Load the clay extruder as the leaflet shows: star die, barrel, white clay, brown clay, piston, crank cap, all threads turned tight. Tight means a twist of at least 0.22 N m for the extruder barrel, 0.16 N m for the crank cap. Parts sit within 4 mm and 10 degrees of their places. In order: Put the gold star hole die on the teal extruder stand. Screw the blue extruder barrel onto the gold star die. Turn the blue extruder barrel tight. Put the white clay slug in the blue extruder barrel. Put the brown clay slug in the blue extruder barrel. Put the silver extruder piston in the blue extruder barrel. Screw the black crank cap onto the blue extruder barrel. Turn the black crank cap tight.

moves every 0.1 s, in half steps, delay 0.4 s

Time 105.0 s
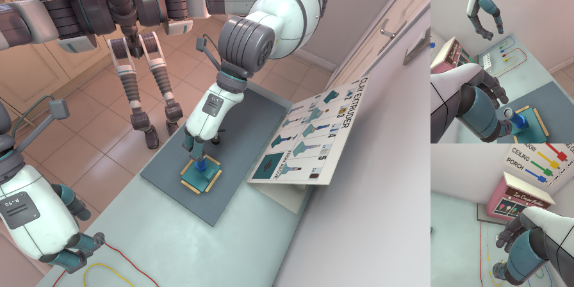C562 R446607260500600500548500412032t521532653i534584655m509585655e329577325 L501619316500600501544500590037t521471653i534413655m509413654e580584429

L515542546501436499500
L514546544501434499500e500514486
L514548542501434499500e498518474
L513552537501434499500e493508466
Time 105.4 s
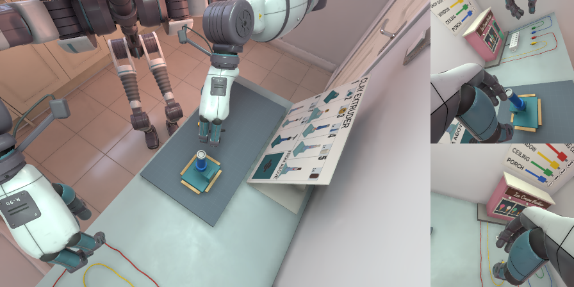C562 R446607260500600500548500412032t521532653i534584655m509585655e329577325 L505621328499600500500500600050t521477653i534407654m509407655e583583438

L512552536503438497500e488494464
L508550529503456497500
L505546520503474497500
L502530511
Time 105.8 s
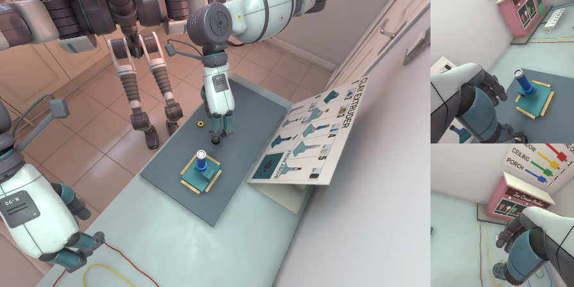C562 R446607260500600500548500412032t521532653i534584655m509585655e329577325 L508630337499600499455500589050t521477653i534407654m509406655e584586438

hold
hold
hold
L504524499
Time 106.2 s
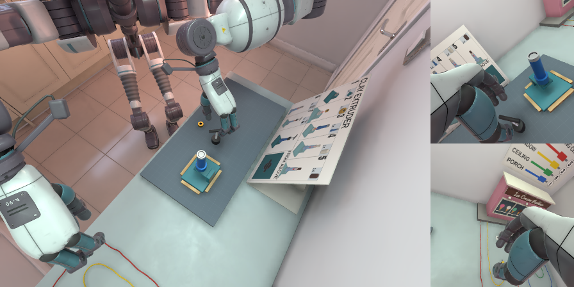C562 R446607260500600500548500412032t521532653i534584655m509585655e329577325 L510640343500600499429501570050t521477653i534407654m509406655e583586433

L507552499
L507582499e506532497
L504592499
L500582500
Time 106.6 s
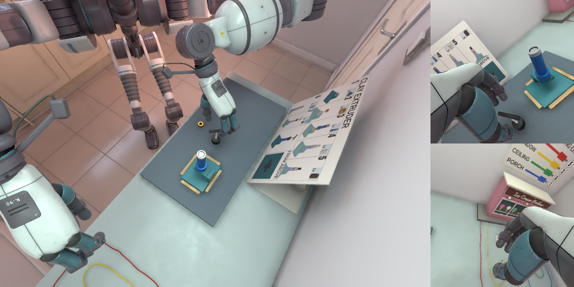C562 R446607260500600500548500412032t521532653i534584655m509585655e329577325 L510641343500600500428500570050t521477653i534407654m509406655e583587433

L500558500
L499530501
hold
hold
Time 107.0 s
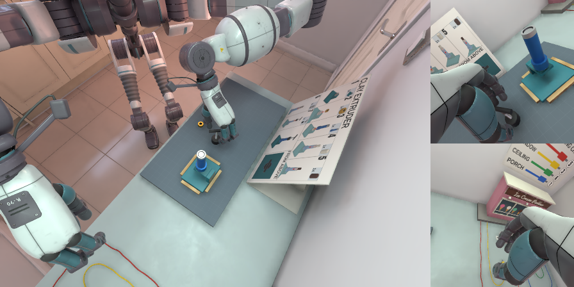C562 R446607260500600500548500412032t521532653i534584655m509585655e329577325 L511655343500600500428500570050t521477653i534407654m509406655e584593432

L500500500
hold
Lt500496500i500503500m500504500
Lt500494500i500504500m500505500
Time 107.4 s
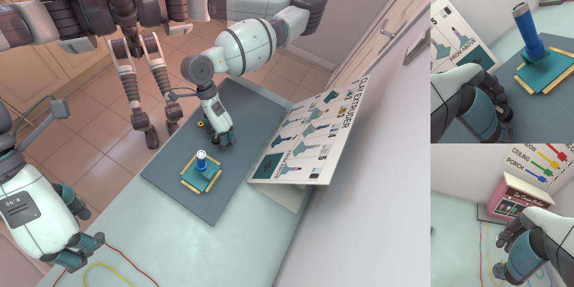C562 R446607260500600500548500412032t521532653i534584655m509585655e329577325 L511663343500600500428500570050t521477653i534407654m509406655e584597431

Li500504500m500505500
Lt500496500i500504500m500505500
Lt500496500i500504500m500505500
Li500504500m500505500
Lt500496500i500504500m500505500
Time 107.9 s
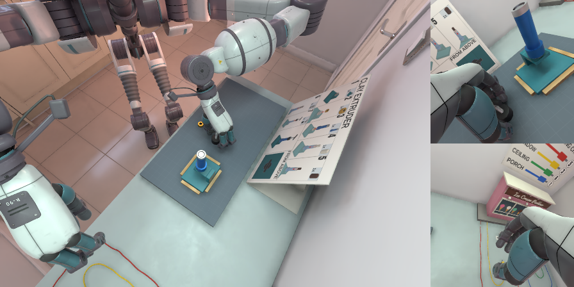C562 R446607260500600500548500412032t521532653i534584655m509585655e329577325 L511663343500600500428500570042t521473653i534410654m509410655e584597431

Lt500496500i500504500m500505500
Lt500496500i500504500m500505500
Lt500496500i500504500m500501500
Lt500501500i500504500
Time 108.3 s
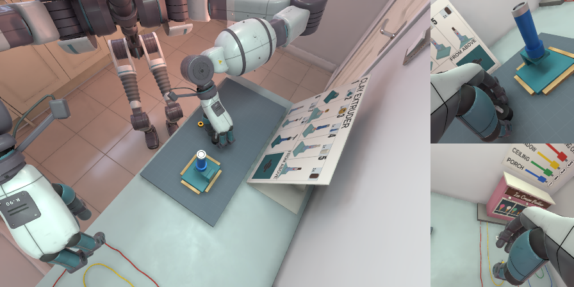C562 R446607260500600500548500412032t521532653i534584655m509585655e329577325 L511663343500600500428500570033t521469653i534414654m509416655e584597431

Lt500498499i499500500m500502499
Lt501493498i499502499m500505498
Lt501488497i499503499m500506498
hold
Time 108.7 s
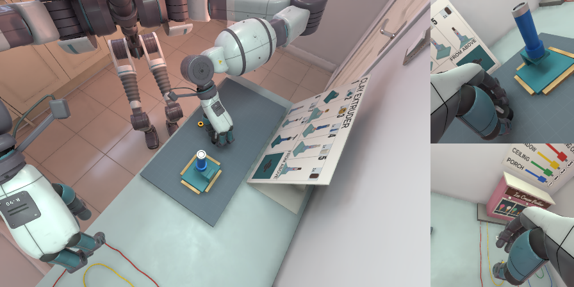C562 R446607260500600500548500412032t521532653i534584655m509585655e329577325 L511663343500600500428500570027t521466654i534418655m509419655e584597431

Lt500490498i500504499
Lt500491498
hold
hold
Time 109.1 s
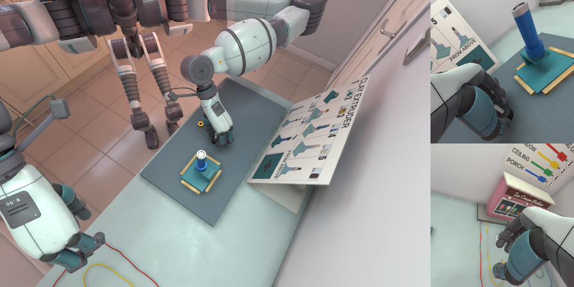C562 R446607260500600500548500412032t521532653i534584655m509585655e329577325 L511663343500600500428500570025t522465653i534419654m509420654e584597431

L500478497500510500500t500490498m500506498
L499454496500522500500i499505499e508482529
L497438491500542500500t500489498e511480547
L495438486500558500500e515482560
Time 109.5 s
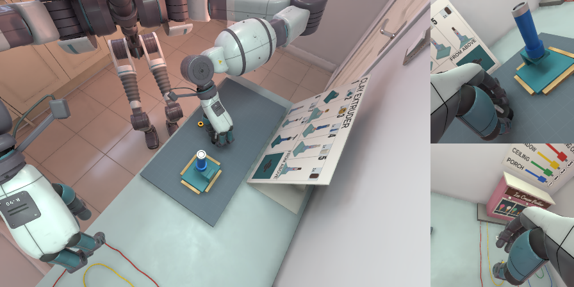C562 R446607260500600500548500412032t521532653i534584655m509585655e329577325 L511663343500600500428500570025t522465653i534419654m509420654e584597431

L495442483500566500500t501487497i499506499m500507498e515494560
L494440476500568503500e512500551
L492438474500570503500i499506498e510498543
L492442477500570503500e506502530
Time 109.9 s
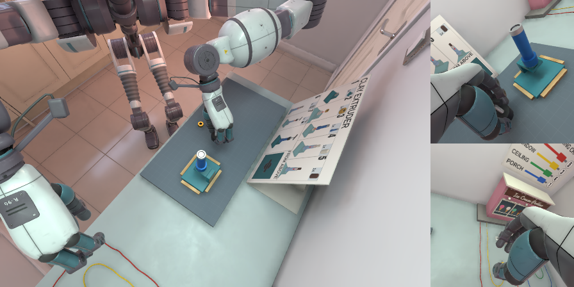C562 R446606260500600500548500412032t521532653i534584655m509585655e329576325 L511654342501600500444500583025t521465653i534419654m509420654e585594435

L491442476499568501500e504498519
L491442473499568501500e500498503
L491442473500568503500e496494490
L491442473500568503500
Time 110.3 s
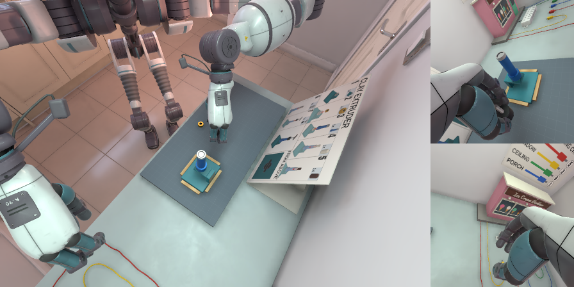C562 R446607260500600500548500412032t521532653i534584655m509585655e329576325 L509642338501600501488499599024t522465653i534419654m509420655e587593445

L491444470500568503500
L487448466501570501500
L486452461501570501500
L482458457501568501500e473500416
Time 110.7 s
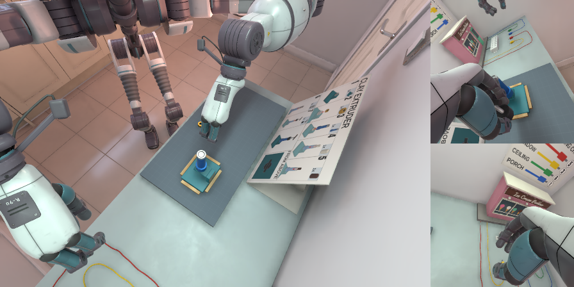C562 R446607260500600500548500412032t521532653i534584655m509585655e329577325 L507631332501600500535499594024t522465653i534419654m509420655e587592446

L480466450501568501500e464498403
L479474446503568500500e457502395
L476488443503568500500e448506389
L476502443501564499500e444508393
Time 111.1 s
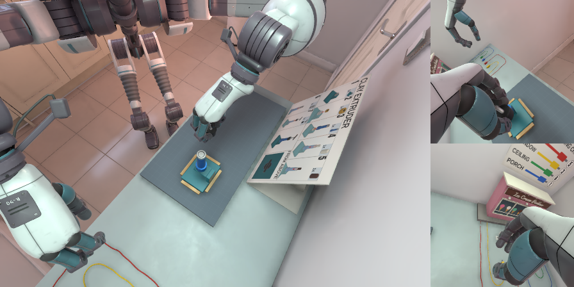C562 R446607260500600500548500412032t521532653i534584655m509585655e329577325 L505620326500600499575500567024t522465653i534419654m509420655e585593435

L483524458501544499500e457514422
L491536476501522499500e479520460
L497526491e495512489
Le499506496
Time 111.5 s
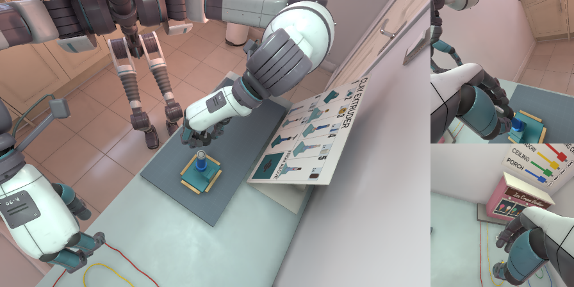C562 R446607260500600500548500412032t521532653i534584655m509585655e329576325 L501615315500600500597501525024t522465653i534419654m509420655e577593415

hold
hold
hold
L500502500
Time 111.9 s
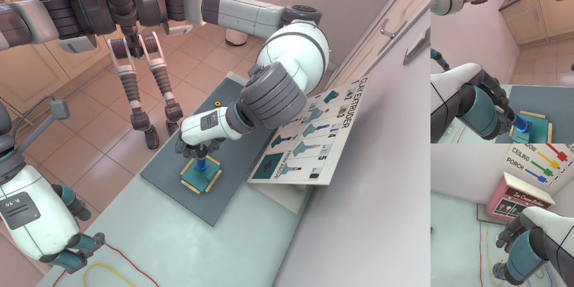C562 R447607260500600500548500412032t521532653i534584655m509585655e329577325 L499621310500600500599500510024t522465653i534419654m509420655e571596405

hold
L501502501
hold
hold
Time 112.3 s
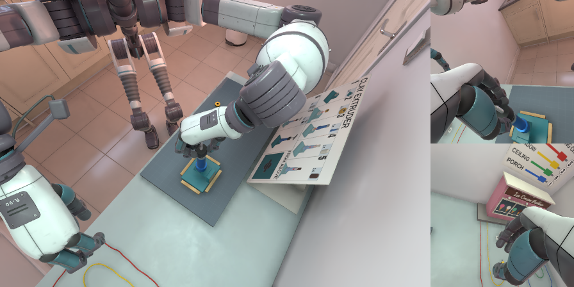C562 R446607260500600500548500412032t521532653i534584655m509585655e329577325 L499621310500600500599500511024t522465653i534419654m509420655e572596405

hold
L500502500
L500506500497500500500
L500510500496500501500
L500510500496500501500
L500510500496500501500
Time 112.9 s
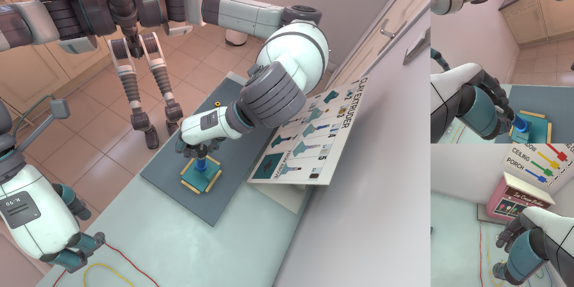C562 R446607260500600500548500412032t521532653i534584655m509585655e329577325 L499621310500600500599500511024t522465653i534419654m509420655e572597405

L500510500
L500510500
L500510500
L500508500
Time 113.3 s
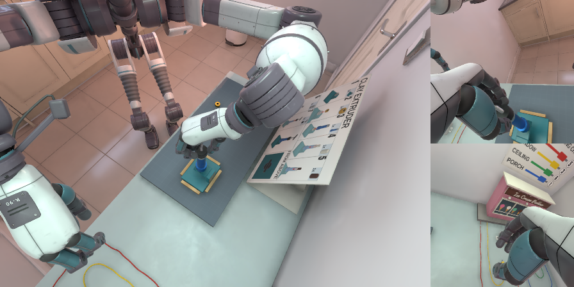C562 R446607260500600500548500412032t521532653i534584655m509585655e329577325 L499623310500600498599500511024t522465653i534419654m509420655e572598406

hold
L500500500
hold
hold
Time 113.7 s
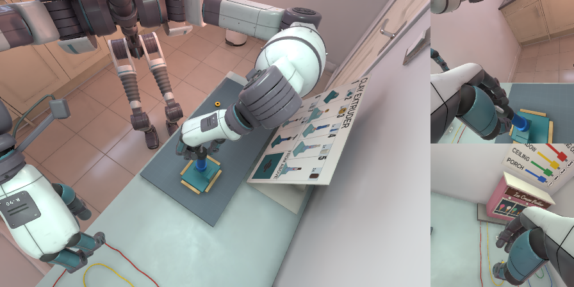C562 R446607260500600500548500412032t521532653i534584655m509585655e329577325 L499625310500600497599501511024t522465653i534419654m509421655e573599407

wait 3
L499500499500528500500
L499500499500558500500
L499502499500582500500e449508425
L499502499501586499500
L499500499501560499500t499487496i500505499m499507497
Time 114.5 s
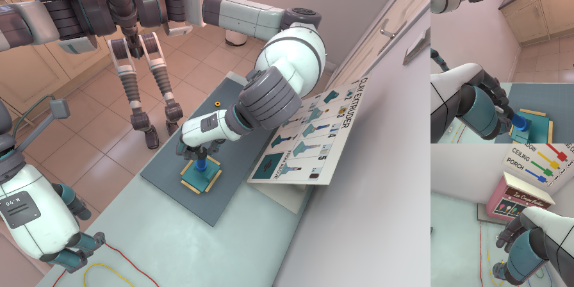C562 R446607260500600500548500412032t521532653i534584655m509585655e329577325 L499625310500600497600501510024t522464653i534419654m509420655e573599407

L499500499501526499500
hold
hold
hold
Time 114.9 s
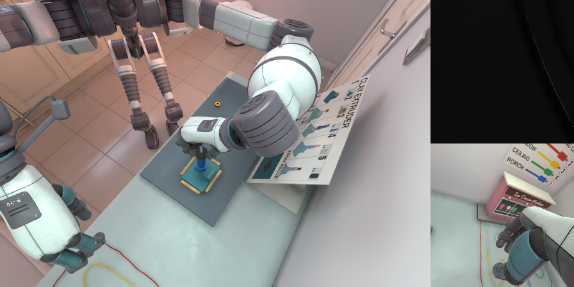C562 R446607260500600500548500412032t521532653i534584655m509585655e329578325 L499625310497600497590501457024t522465653i534419654m509421655e565601395

hold
hold
hold
hold
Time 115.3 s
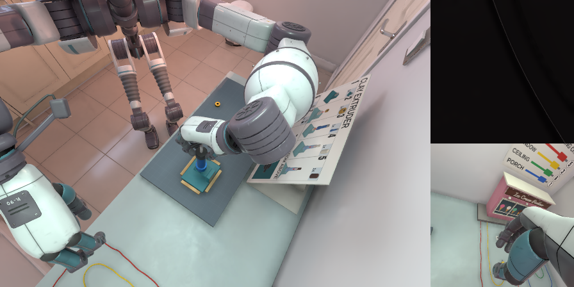C562 R447607260500600500548500412032t521532653i534584655m509585655e329577325 L499625310497600497588501453024t522464653i534419654m508421654e562602391

L497498500t499493499i499503500m500503499
Lt499500500i500501500m500501500
L499496499t500501500i500499500m500499500
L500496500
L500496500t500500499i500498500m500499500
L500494500t500501500m500498500
L500486500503500497500t500504500i500495500m500495500e493482496
L499476499506500495500t500508500i500492500m500490500
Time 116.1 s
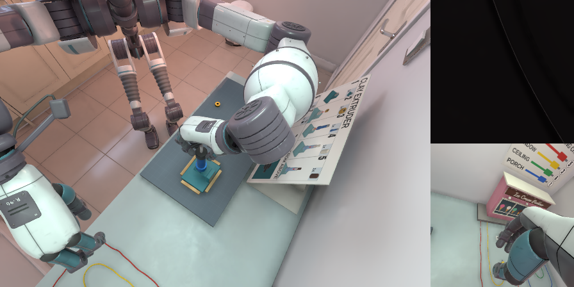C562 R446607260500600500548500412032t521532653i534584655m509585655e329577325 L499624310498600497588501453027t522466653i534418655m509420655e562602391

L496466501t500511500i500489500m500488500
L493464504t500512500i499488500m500488500
L490462507i499492500m500491500
L488464508
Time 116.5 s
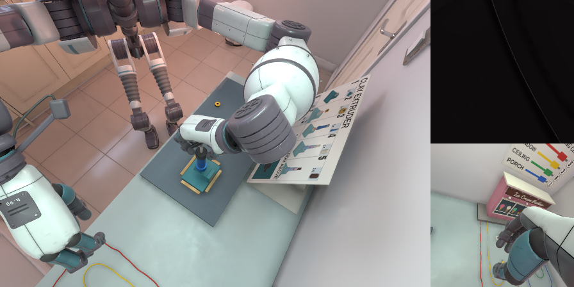C562 R447607260500600500548500412032t521532653i534584655m509585655e329577325 L499622310499600499588500453033t522469653i534415655m509417655e562600391

L486470508i500499500e496478501
L484478507e494482497
L482488492500498500500e489490491
L478498479500496500500e482496481
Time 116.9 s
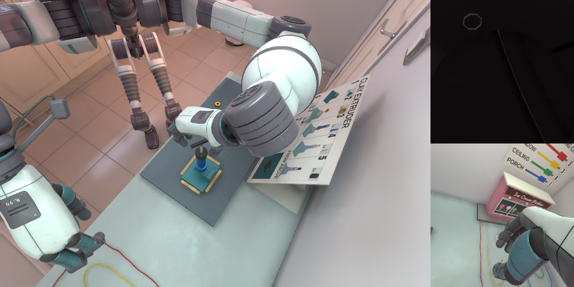C562 R446607260500600500548500412032t521532653i534584655m509585655e329577325 L498615311500600500588500453058t522481653i534402655m509403655e560596389

L472500476500494500500
L465502486500494500500
L463498496500492500500
L464498506499492501500
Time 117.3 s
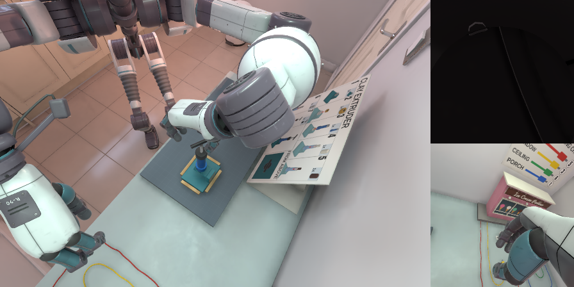C562 R446607260500600500548500412032t521532653i534584655m509585655e329577325 L494611310500600500589500454060t522482653i534402655m509401655e558593389

L468500516499494501500
L472502523500494500500e512498513
L481500529501494501500e518496519
L490498534501492501500t500498500
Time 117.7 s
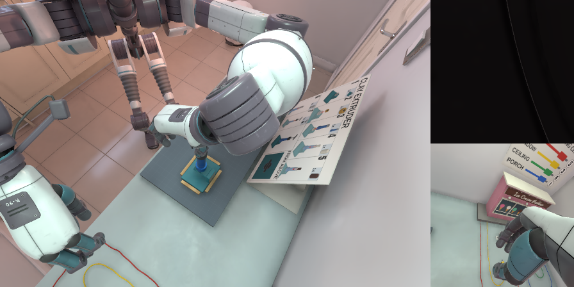C562 R446607260500600500548500412032t521532653i534584655m509585655e329577325 L488611308500600500591500458060t522482653i534402655m509401655e555593385

L500500535499492501500t501497500
L510500534499494501500
L520500528501494501500
L526500522501492501500
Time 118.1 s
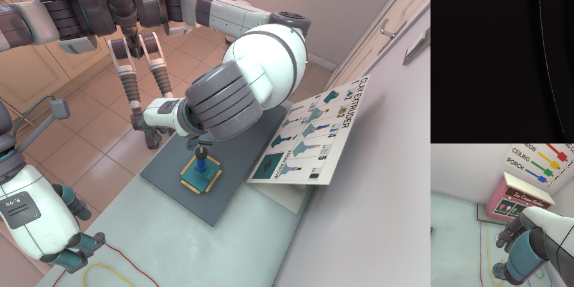C562 R446607260500600500548500412032t521532653i534584655m509585655e329577325 L483611313500600500592500462062t521484653i534402655m509401655e557592387

L534500512501492501500e525502526
L537500504500492500500e518498522
L538500494500494500500t502502501e512498516
L533502486500494500500
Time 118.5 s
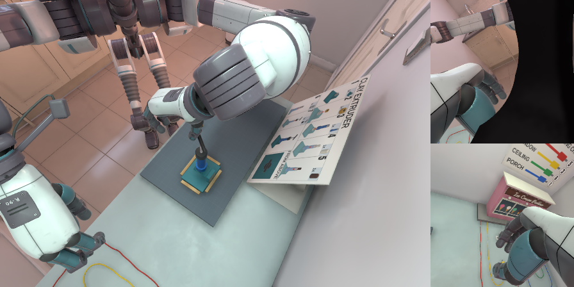C562 R446607260500600500548500412032t521532653i534584655m509585655e329577325 L485611319500600500594500466059t520481653i534402655m509401655e562593393

L529502475500492500500t501504501
L522502468500492500500
L513500464500494500500t499504500
L504502461500494500500t498504500
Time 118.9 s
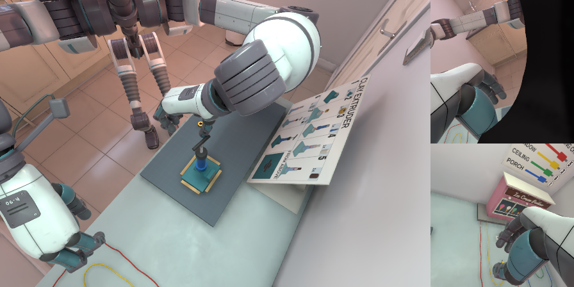C562 R446607260500600500548500412032t521532653i534584655m509585655e329577325 L492611319500600500596500471057t522479653i534402655m509401655e566593398

L491500462500494500500t498504499e481492477
L483500464499494499500t497503499e478490477
L474500469499494499500e478490477
L467502476499492499500e482494481
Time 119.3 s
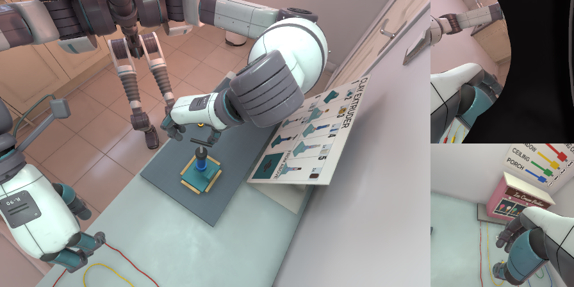C562 R447607260500600500548500412032t521532653i534584655m509585655e329577325 L496611313499600500597501476059t524481654i534402655m509401655e565594397

L465500486500492500500t497498500e488490490
L462498497500494500500t497497500e493494496
L463498507499494501500t498496500
L466500516499494501500t499495500
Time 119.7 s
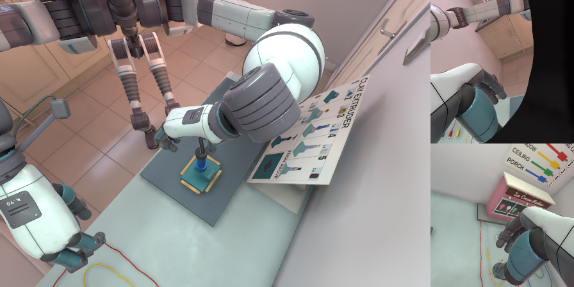C562 R446607260500600500548500412032t521532653i534584655m509585655e329577325 L492611306500600500598500480064t523486653i534402655m509401655e561593392

L474500525500494500500t500495500
L482500531500494500500t501495500
L493500534500492500500
L502500534499492501500t502496500
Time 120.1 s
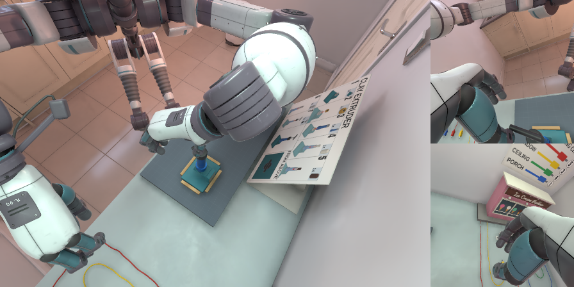C562 R446607260500600500548500412032t521532653i534584655m509585655e329577325 L485611306500600500599500485063t519485653i534402655m509401655e559591390

L513500532499494501500t503497500e529498536
L520500528501494501500t503499500
L529500522501492501500
L535502514501492501500t503502500
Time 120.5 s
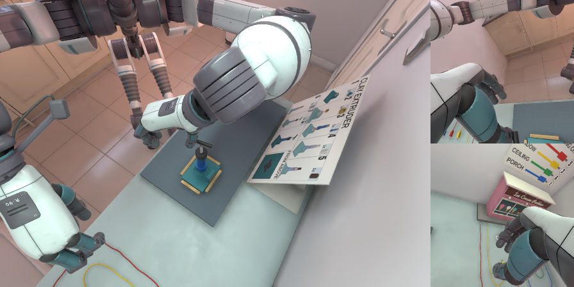C562 R446607260500600500548500412032t521532653i534584655m509585655e329577325 L482611312501600500599499490059t519481653i534402655m509401655e562592393

L538502503500492500500t503503500
L537500493500494500500t502504500
L533500483500494500500t501505500
L529500475500494500500e499498499
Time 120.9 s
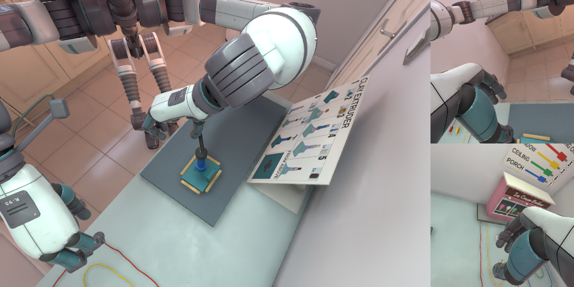C562 R446607260500600500548500412032t521532653i534584655m509585655e329577325 L486611317500600500600500495056t521478653i534402655m509401655e567592400

L522500468500492500500t499505501e493490493
L513500464500494500500t498504501
L500502462500494500500t497503500
L491502464500494500500t497502500
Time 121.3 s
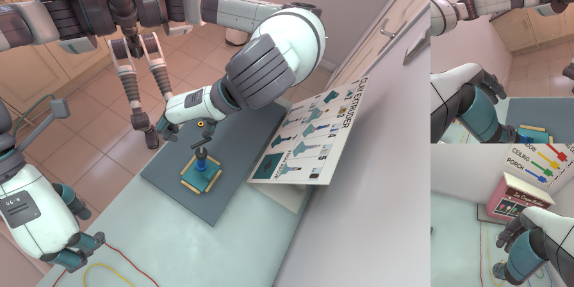C562 R446607260500600500548500412032t521532653i534584655m509585655e329577325 L493611315500600500600500499058t524480653i534402655m509401655e569593403

L489502477t496501500
L495500491499498499500
Lt496498500
Lt497497499
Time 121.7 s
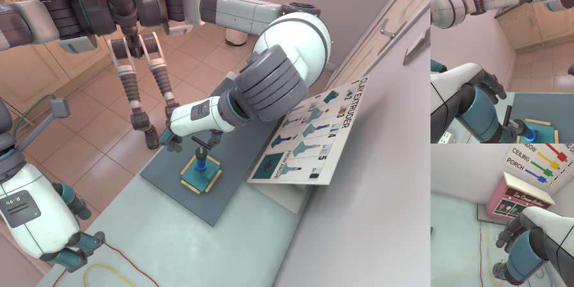C562 R446607260500600500548500412032t521532653i534584655m509585655e329577325 L495611308499600500600501504062t524484654i534402655m509401655e567592400

Lt498497499
L495500491t499497499
L487500480500496500500t499496500
L477500475500494500500
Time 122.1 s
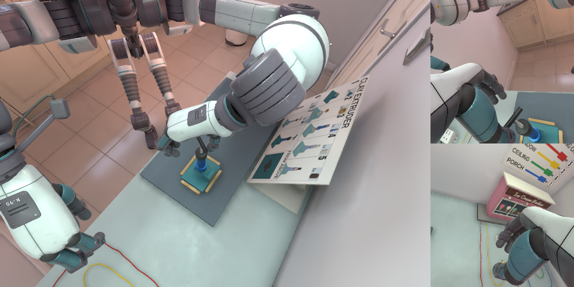C562 R446607260500600500548500412032t521532653i534584655m509585655e329577325 L494611307500600500600500506063t521485654i534402655m509401655e566592398

L468500481500494500500t500496500
L462500492500494500500e489488491
L463500502500494500500
L467498512500492500500
